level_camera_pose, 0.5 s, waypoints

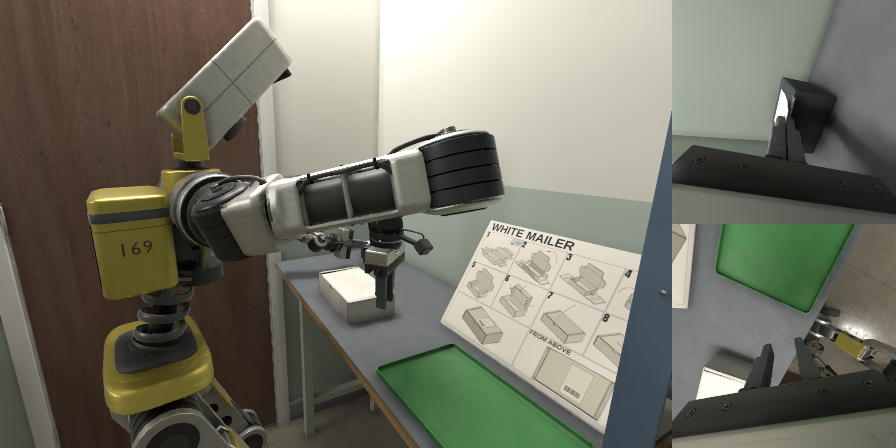R 100 314 643, 0 100 0, -49 0 -87, 30. L 108 369 1241, 85 19 49, -16 98 -9, 0. Base. Camera 455, 0 23 97, 100 1 0
R525578411500600500451500413030 L527592560585519549484598491000 B500500500

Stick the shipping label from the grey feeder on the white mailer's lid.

L523581556585519549484598491000
